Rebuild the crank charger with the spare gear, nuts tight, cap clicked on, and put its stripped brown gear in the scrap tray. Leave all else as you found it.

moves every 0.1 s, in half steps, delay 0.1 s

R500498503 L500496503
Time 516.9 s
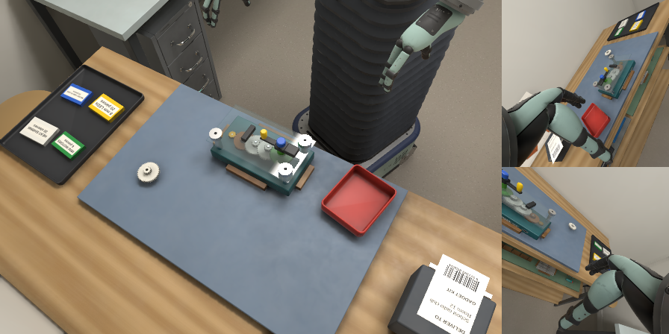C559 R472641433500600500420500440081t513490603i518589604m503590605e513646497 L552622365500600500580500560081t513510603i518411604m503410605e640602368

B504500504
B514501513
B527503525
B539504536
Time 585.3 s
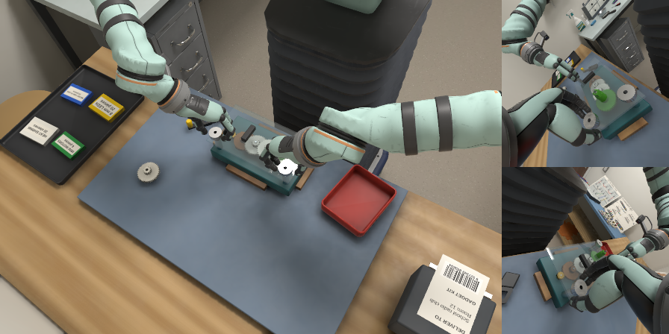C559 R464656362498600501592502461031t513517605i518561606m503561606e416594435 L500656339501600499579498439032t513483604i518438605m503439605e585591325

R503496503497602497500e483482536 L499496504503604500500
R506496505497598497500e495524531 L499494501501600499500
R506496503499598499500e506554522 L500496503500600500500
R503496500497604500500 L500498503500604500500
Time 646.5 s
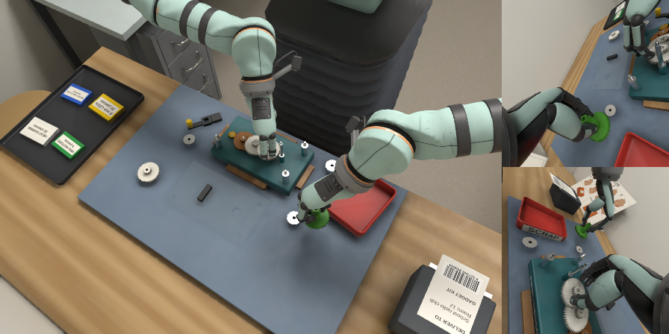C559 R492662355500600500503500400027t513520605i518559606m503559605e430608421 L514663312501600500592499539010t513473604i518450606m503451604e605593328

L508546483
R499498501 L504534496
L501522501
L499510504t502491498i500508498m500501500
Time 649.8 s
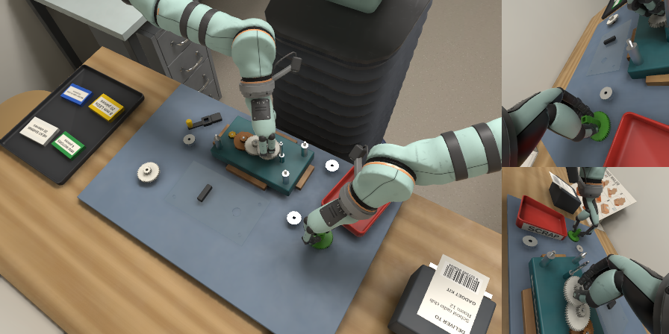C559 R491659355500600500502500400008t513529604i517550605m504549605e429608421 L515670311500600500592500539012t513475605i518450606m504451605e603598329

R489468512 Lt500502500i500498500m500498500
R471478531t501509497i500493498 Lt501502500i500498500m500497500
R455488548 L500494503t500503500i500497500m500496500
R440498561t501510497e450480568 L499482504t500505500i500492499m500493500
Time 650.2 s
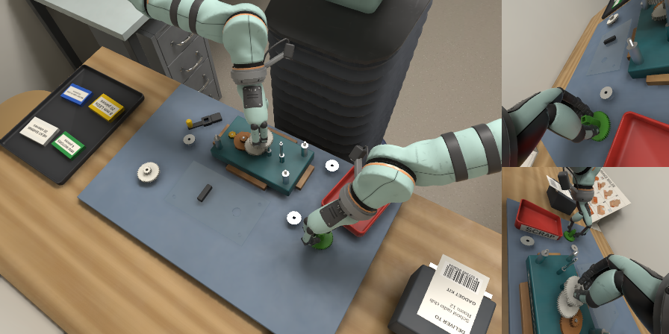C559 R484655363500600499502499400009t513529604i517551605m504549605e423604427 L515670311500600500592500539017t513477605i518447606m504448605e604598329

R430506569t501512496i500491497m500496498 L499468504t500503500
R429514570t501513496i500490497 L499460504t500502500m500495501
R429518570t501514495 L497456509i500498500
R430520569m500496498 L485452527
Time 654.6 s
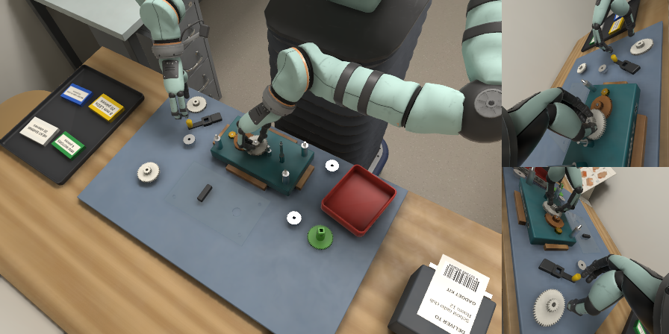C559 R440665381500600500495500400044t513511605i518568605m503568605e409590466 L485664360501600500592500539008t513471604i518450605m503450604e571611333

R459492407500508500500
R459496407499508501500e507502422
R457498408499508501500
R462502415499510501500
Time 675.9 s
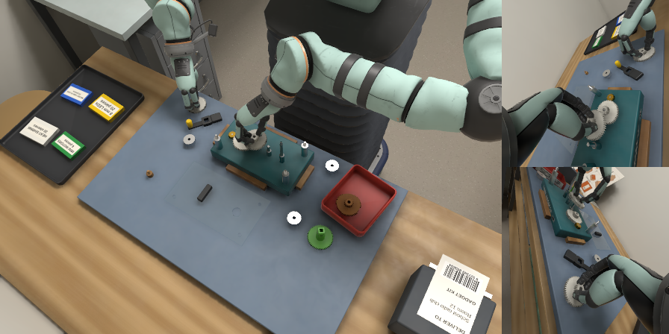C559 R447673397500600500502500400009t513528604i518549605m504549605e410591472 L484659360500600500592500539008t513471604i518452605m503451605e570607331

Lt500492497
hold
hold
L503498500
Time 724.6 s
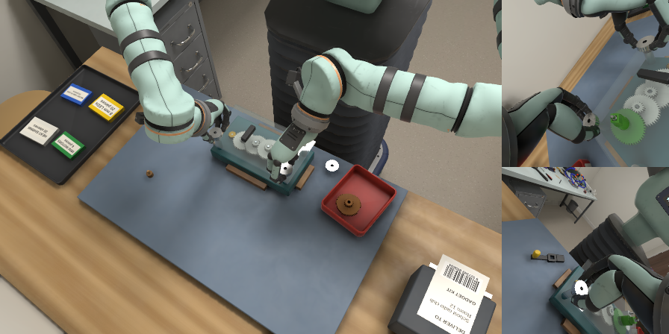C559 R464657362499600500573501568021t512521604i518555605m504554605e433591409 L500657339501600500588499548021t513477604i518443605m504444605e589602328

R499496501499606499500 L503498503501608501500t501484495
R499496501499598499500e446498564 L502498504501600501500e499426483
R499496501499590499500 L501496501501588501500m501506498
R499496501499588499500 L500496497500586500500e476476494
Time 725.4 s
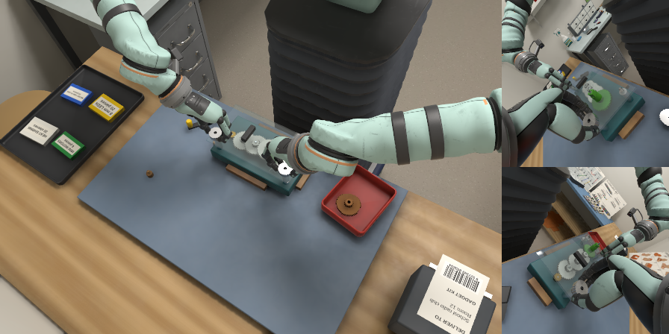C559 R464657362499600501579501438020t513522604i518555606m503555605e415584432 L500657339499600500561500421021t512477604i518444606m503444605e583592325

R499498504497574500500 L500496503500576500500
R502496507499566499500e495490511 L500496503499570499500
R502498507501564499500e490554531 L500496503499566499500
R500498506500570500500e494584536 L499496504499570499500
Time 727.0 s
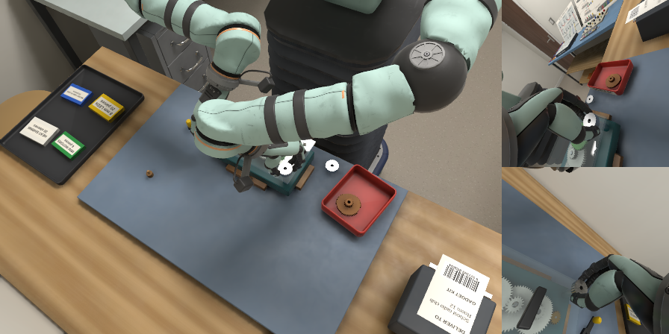C559 R464657362500600500420500440020t514522604i518555606m503554605e425603423 L499657339500600501407500462021t513477604i518444606m503445605e545592335

L503496503
Lt500487497i499510498m500504499
Lt500488497i499509498m500503499
Rt499510498i499491498m500497499 Lt500492498i499506498m500502499
Rt500502500i500498500m500499500 Lt500498499i500501499m500501499
R502496504500488500500t500499500i500501500m500501500 L502496504500488500500t500501500i500499500m500499500
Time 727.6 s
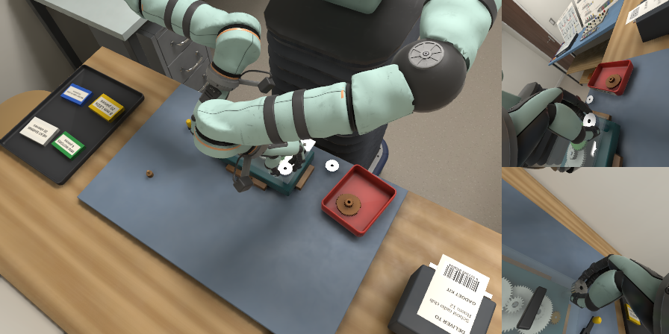C559 R464657362500600500420500440021t514522604i518556606m503554605e426603423 L500657339500600500407500462021t513478605i518444606m503444605e545592335

R500498503500446500500t500498500i500501500m500502500 L502496504500446500500t500501500i500499500m500498500
R500498503500408500500t500498500i500501500m500502500e455476560 L501496501499410501500t500501500i500498500m500497500
R503496503500394500500t500498500i500502500m500503500 L501496501500396500500t500502500i500498500m500497500
R503496503500392500500t500497500i500503499m500504500 L503498500501392501500t501503500i500497500m500497500e563504474
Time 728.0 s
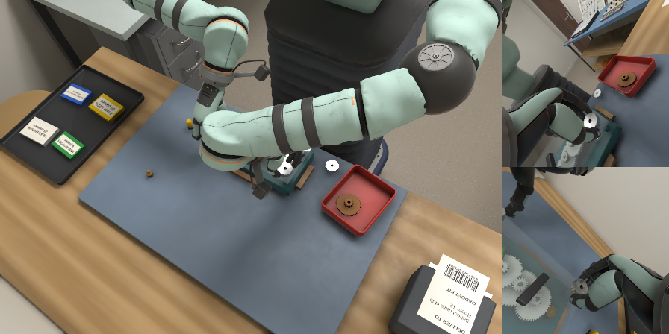C559 R464657362500600501456501410026t514520605i518559606m503557605e418598433 L499657339500600499435500424026t513480605i518442606m503442605e552593332

R501496501500392500500m500503500 L504498501501394501500
R501496501499396499500i500502499 L504496501501398501500t500501500i500498500
R501496501498410496500e493428488 L503496500501412501500
R500494500500422497500 L503496500501424501500m500499501
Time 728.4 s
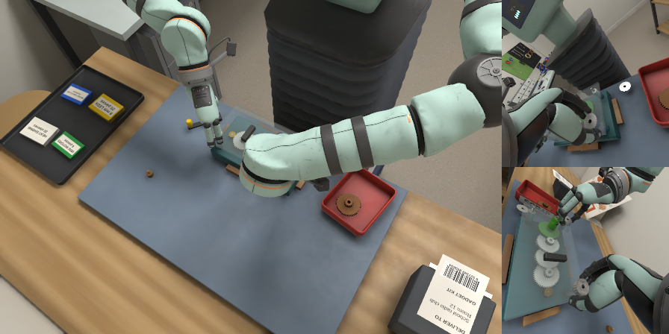C559 R465657362500600501541501409032t514517605i518562605m503560605e413585437 L500657339501600500516500401031t513483605i518439606m503440605e569594327

R496494499499428499500 L503498500500426503500i499500500
R497494497497424500500e507520490 L501498501499422501500
R501496499500420500500t499500500 L500496503500420500500
R503496503500414497500i500499500m500501500 L502498504501416501500e549474494
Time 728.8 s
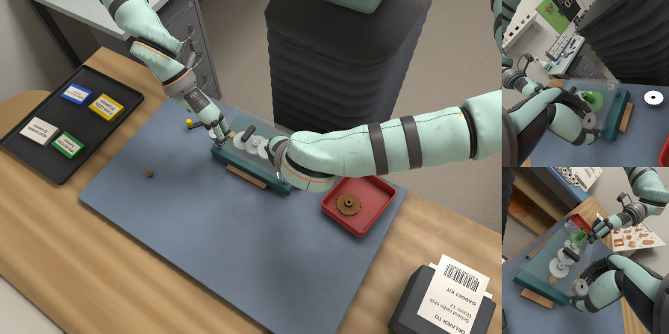C559 R464657362499600500584501446032t514517605i518562605m503560605e415585433 L500657339501600500568499427031t513483605i518439606m503439606e582592325

R501496501500410497500 L503500503499410501500
R501496501500410500500 L504498501499410501500
R501496501500414500500 L503494506500416503500e526500502
R501498501501416501500 L502496507500420503500e526546510
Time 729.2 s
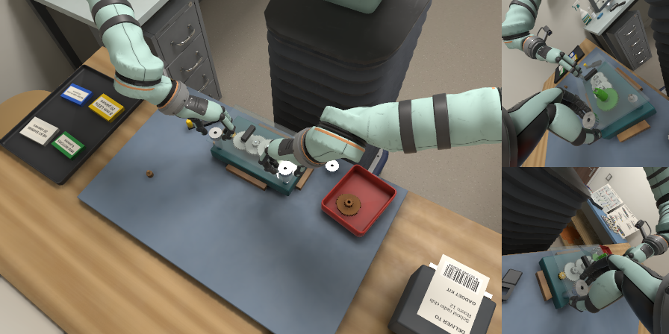C559 R464657362501600500600499503032t513517605i518562605m503561605e421592423 L500657338502600500598498478031t513483605i518439606m503439606e590586324

R503498500500410503500 L500496503499410501500
R501496501500400503500 L500496503499400501500
R500498503500396503500 L499496501499394501500
R499498501499394504500 L499496501497392500500
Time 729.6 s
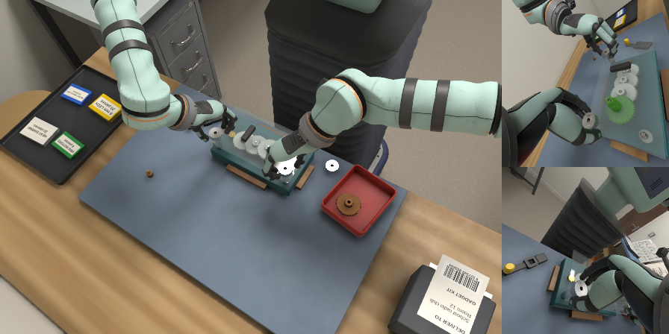C559 R465657362502600500573499569032t513517605i518561605m503561605e433592409 L500657339501600502588498548031t513483605i518439606m503439606e589599327

R499498501499392504500 L497496503496394499500
R500498503499394504500e545486460 L499496504496394499500e416544520
R499496501499426504500 L499494504496426499500
R499494501502470504500 L497494503496472499500
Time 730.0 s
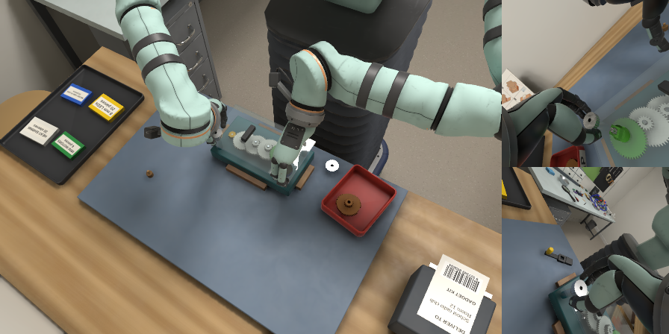C559 R464657362501600500500500600032t513517605i518561605m503561605e442590402 L500657339499600501525499597031t513483605i518439606m503439606e574608331

R500496503500494503500
L502498504499500499500
hold
hold
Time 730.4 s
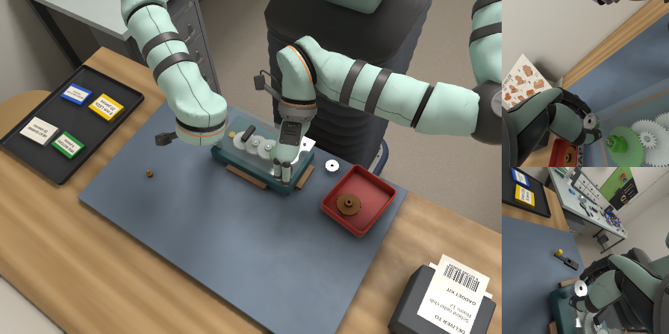C559 R464657362500600500497500600032t513517605i518561605m503561605e442590402 L500657339500600500522500597031t513483605i518439606m503439606e573609331

Rt500501500m500499500 Lt500499500i500502500m500501500
Rt500505500i499496500m500495500 Lt500495500i500506500m500506500
Li500506500
Rt500505500i500496500m500495500 Lt500495500i500506500m500506500
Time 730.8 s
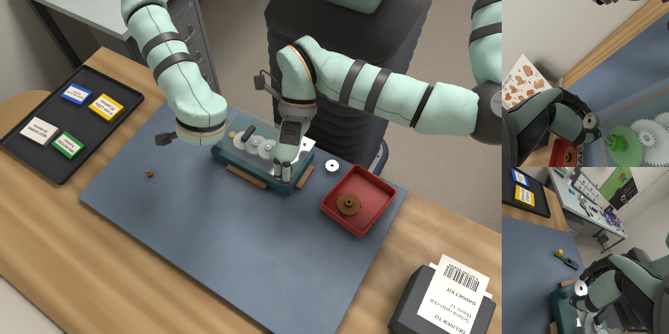C559 R464657362500600500497500600026t513520605i518559605m503558605e442590402 L500657339500600500523500597025t513480605i518442606m503443606e573609331

Rt499500500i500496500m500495500 Lt499500500i500501500m500506500
Ri500496500m500495500 Lt500496499i500505499m501502499
R500498503500508500500t500501500i499500500m500499500 L500496503500508500500t500489497i500509497m501503498
R500498503500546500500t501509498i500497499m500499499 L500498503500544500500t501483495i500513496m501504497
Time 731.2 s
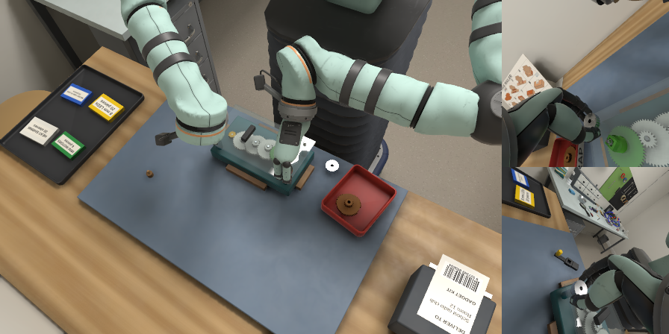C559 R464657362500600500505500600024t513519605i517557605m503555606e442590402 L500657339500600500530500595022t513479604i518444606m504444606e574608331

R500498503500586500500t501515496i500494498m501497498 L500498503500584500500t501483495m500506497
R500498503500602500500t502517496i500491498m501495498 L503496503500604500500
R500498503500606500500t503517495i500491497e449502543 L503496503500608500500e569444482
R499496504500608500500m500494498 L502498504501608501500
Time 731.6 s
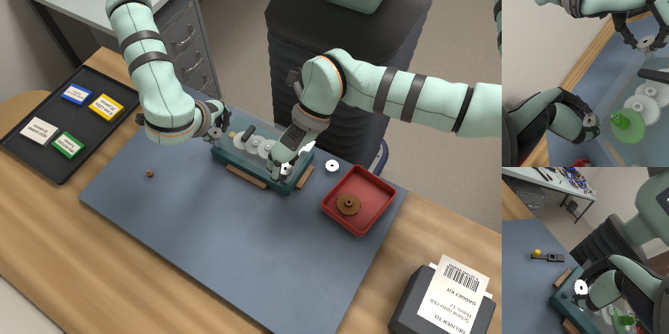C559 R465657361499600500573501568021t512522604i518556605m504555605e434590408 L500657339501600500588499548021t513477604i519444606m503445605e588600327

R499496504499606499500 L502498504501608501500
R499496504499598499500 L502496504501600501500e501426484
R499496504500590497500 L503496503501590501500
R499496504499590499500 L501496499500586500500t504485496e473474494
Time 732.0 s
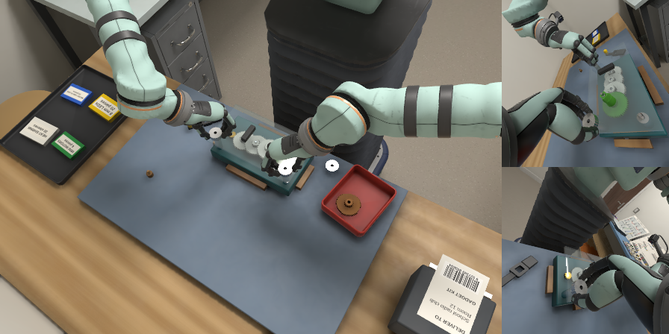C559 R464657361499600500600501502021t512523604i519556605m503555605e422590422 L500657339501600499597499476021t512477604i519444606m503444605e589586324

R500496506499594499500e461478559 L501496499500590500500
R500498506499594499500 L501496501503592500500
R500498503500586500500 L500496503503586500500
R500498503500580500500t505515496i499490498e492436506 L500496503501580501500
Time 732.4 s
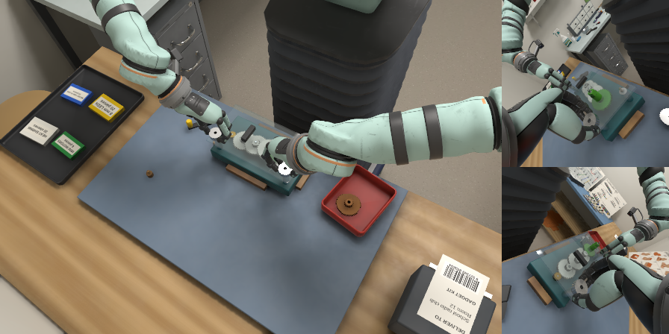C559 R464657361499600501579502438020t512523604i519557605m503554605e415583432 L500657339500600500561500421021t514477604i519444606m503445605e582591325

R500496506499572499500 L502496504500572500500
R504496507499564499500e496486507 L502496504500566500500
R507498507499560499500t502514496i498488497e488552530 L500496503500562500500
R506498505499564499500e491582536 L502496504499564499500
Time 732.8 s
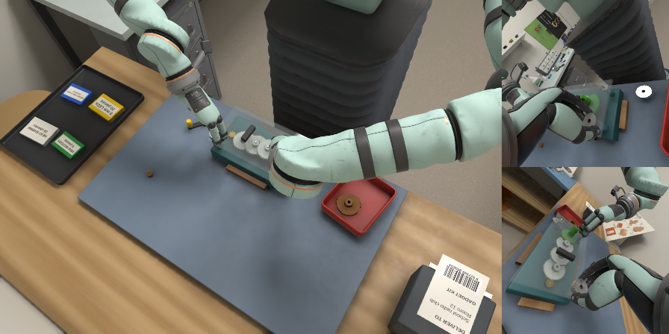C559 R464657362500600501545501411020t513523604i518557605m503554605e414580435 L499657339499600501520501402020t514478604i519444606m503445605e570594326

R503498506500582500500e502584521 L502496504497580500500
R504498504500600500500 L503496503497596500500t500484495i498512496m501504499
R503498503499606501500 L503496503499604499500
R503498503499608501500 L501496501499606499500
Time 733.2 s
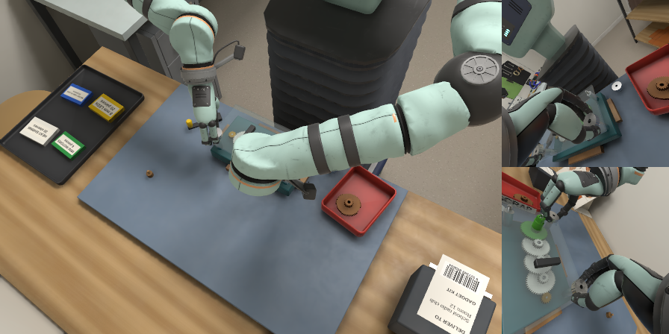C559 R464657362501600501466501406020t514523604i517557605m503554605e416595435 L500657339499600501444501417021t514478604i518445605m503446605e554593331

R503498503500608503500e549542436 L501496501497606500500
R504496501500600503500 L501496501497600500500
R503496500500560503500 L501496501496562499500
R503496500500520503500
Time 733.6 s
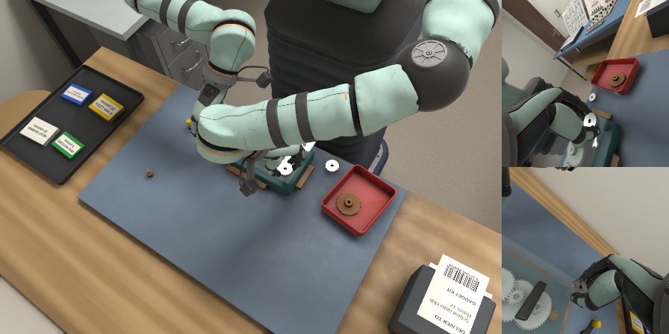C559 R464657362501600500421501439020t514523604i517557605m503554605e425602424 L500657339500600501408500461021t514478604i517444605m504445605e545592335

Lt500486496i500510497m500503499
Lt499489497i500509498
Rt502513496i500491497m500497498 L501496501500500500500
Rt501511498i500493498m500498499
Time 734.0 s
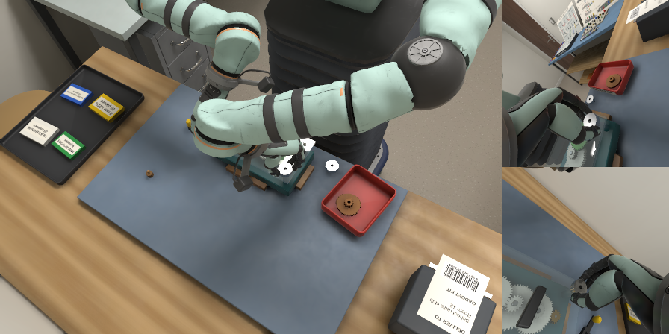C559 R464657362500600500420500440020t514522604i517557605m503554605e425602423 L499657339500600500408500462021t514478604i518444606m503445605e545592335

Rt501508498i500495498 Lt499492498i499507498m500502499
Rt500503500i500498500m500499500 Lt500497500i500502500m500501500
R501498501500494500500t501500500i499500500m501500500 L503496503499494501500t500501500i500499500m500499500
R501498501500456500500t500499500i499501500m500501500 L503496503499456501500t500501500i500499500m500499500
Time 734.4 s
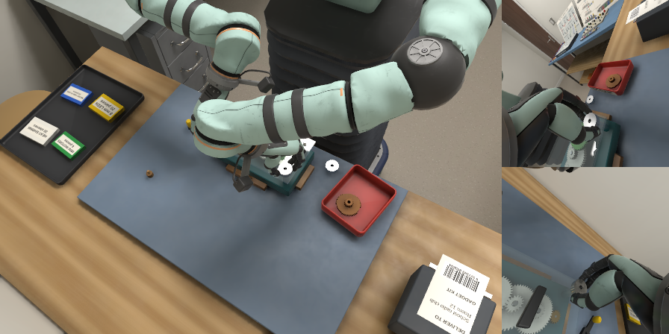C559 R464657362500600500421500438022t513521605i518557605m503554605e425602423 L500657339500600500408500460023t514479605i518443606m503445606e545592335

R503498503500414500500t500499500i500502500m500502500e458478554 L501498501500414500500t500502500i500498500m500498500
R503498503500396500500t500498500i500502500m500503500 L501498501500396500500t500502500i500497500m500497500
R501496501500392500500t500496500i500504500m500504500 L503498500500394500500t501504500i500496500m500496500e560504474
R503496503499392499500 L503496500501394501500
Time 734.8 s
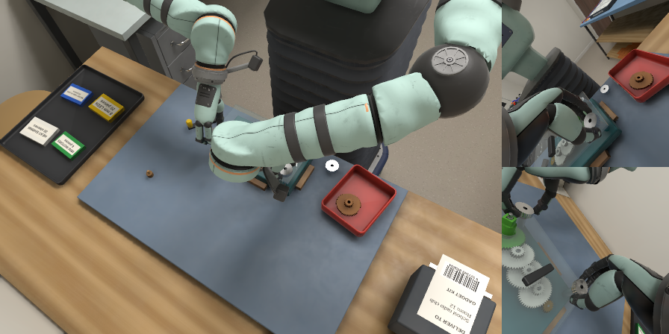C559 R464657362499600501492501400029t514518605i517561605m503558605e416596435 L499657339501600499467499405030t514482605i518439606m503441605e555593330

R502496504500394497500t500498500i500502500m500504500 L503496500501396501500t500501500m500497500
R501496501500408497500i500499500e490428493 L504498501501410501500t499500500
R501496501500424497500t499500500 L504498501501424501500i500500499
R497494500500432497500 L503498500501428501500t499499500i500501499e561496491
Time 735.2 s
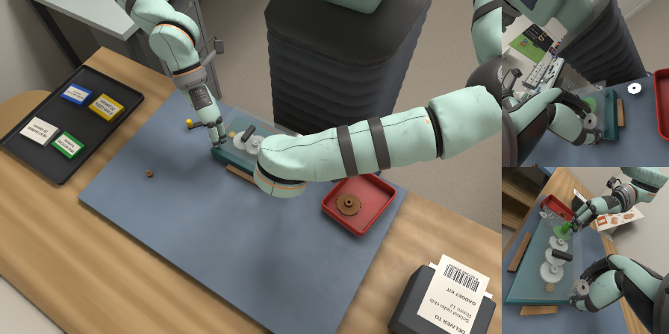C559 R464658362499600501551501414032t514517605i517561605m503561605e414582435 L500657339501600500526499403032t514483605i518438606m503439606e571594326

R497494497499430499500e508498483 L503498500500426503500
R500496497500424500500e508550491 L503498503500424503500
R503498503501420499500 L502496504500420500500
R503496503500414497500 L501498501500414500500
